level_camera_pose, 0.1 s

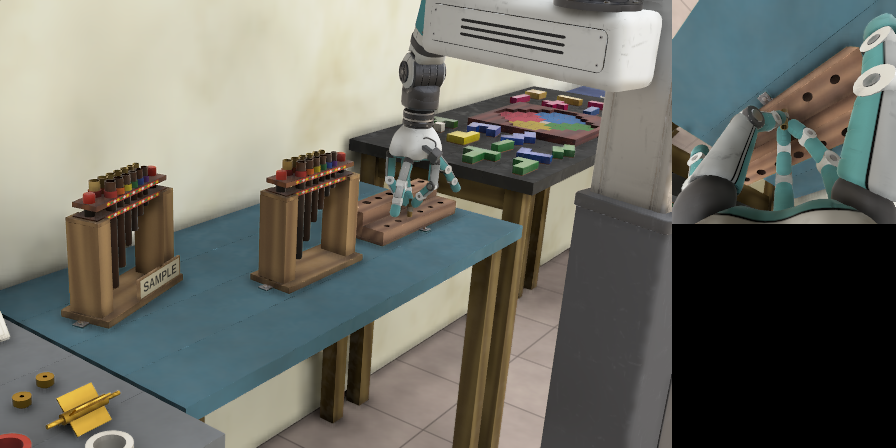R 175 545 1661, 0 100 0, -78 -1 62, 5, tips 0 -10 145, 108 -35 133, 7 9 145, -7 9 146, -107 -35 134. Base. Camera 1223, 2 34 94, 100 -5 0
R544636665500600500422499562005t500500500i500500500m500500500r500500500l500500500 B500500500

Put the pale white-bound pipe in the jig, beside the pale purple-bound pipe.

R544635665500600500422499562000t500513493i494502505m494492495r507491494l506502505
